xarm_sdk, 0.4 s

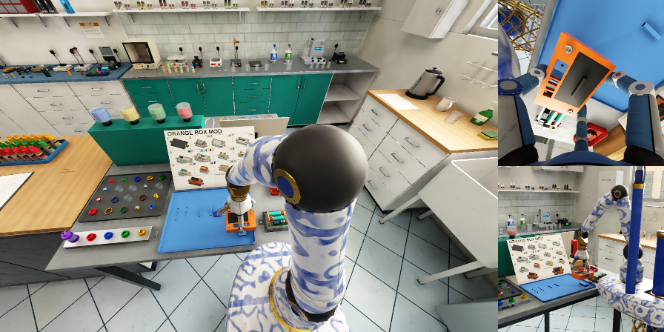R 336 151 84, 0 2 -100, 100 2 0, 81, tips 0 -60 146, 35 23 146, -37 23 146. Base. Camera 20 144 718, 68 -6 -73, -9 -100 0
arm.set_servo_cartesian([336.1, 151.4, 83.9, 179.7, -0.9, 91.2])
arm.set_gripper_position(487)
arm.move_thumb(0.0, -60.4, 146.3)
arm.move_index(34.7, 23.3, 146.0)
arm.move_middle(-37.2, 23.4, 146.4)
base.move(0.0, 0.0, 0.0)

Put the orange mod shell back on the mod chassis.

arm.set_servo_cartesian([348.9, 37.2, 83.5, 179.8, -0.3, 91.1])
arm.set_gripper_position(396)
arm.move_thumb(0.0, -38.3, 145.5)
arm.move_index(31.0, 7.2, 144.2)
arm.move_middle(-35.5, 9.3, 144.4)
base.move(-0.1, 0.1, 0.0)
